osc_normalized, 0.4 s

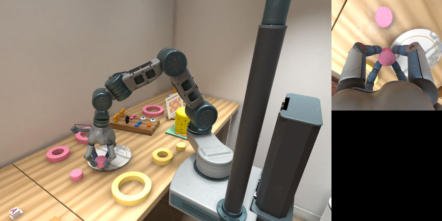R 460 219 74, 7 9 -99, -1 -100 -9, 45, tips 0 -31 158, 32 0 158, 0 33 158, -32 0 157. Base. Camera -122 658 609, 48 -77 -41, -84 -54 3

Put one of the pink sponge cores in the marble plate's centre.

[0.224, -0.407, -0.048, 0.004, 0.001, -0.052, 0.46, 0.000, 0.000, 0.000, 0.000, 0.000, 0.000, 0.000, 0.000, 0.000, 0.000, 0.000, 0.000, 0.000, 0.000, 0.000]
